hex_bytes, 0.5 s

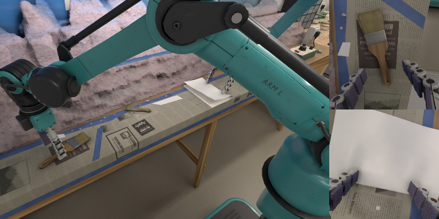R 286 546 872, -34 91 -24, -57 0 82, 101. L -329 507 416, 0 100 1, 79 0 -61, 75. Camera 558, 3 63 78, 100 -4 0

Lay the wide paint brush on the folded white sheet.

7FE8007FF8008007FF24DA7A7E77F07FB7F57945AC
